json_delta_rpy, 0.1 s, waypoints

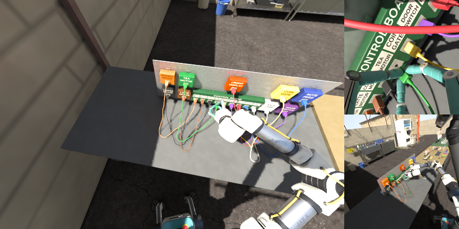R 758 -363 84, 75 -27 -60, -57 20 -80, 8, tips 0 -4 197, 12 6 199, -13 6 199. Base. Camera 407 -20 745, 45 -8 -89, -18 -98 0

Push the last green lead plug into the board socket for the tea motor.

{"arm": {"position": {"x": 9.5, "y": -3.7, "z": 0.0}, "rotation": {"roll": 0.0, "pitch": -0.1, "yaw": 0.0}, "thumb": {"thumb_x": 0.0, "thumb_y": 10.6, "thumb_z": -4.8}, "index": {"index_x": -25.9, "index_y": -9.4, "index_z": -11.0}, "middle": {"middle_x": 25.9, "middle_y": -9.8, "middle_z": -11.2}}, "base": {"forward": 0.0, "left": -0.5, "turn_left": 0.0}}
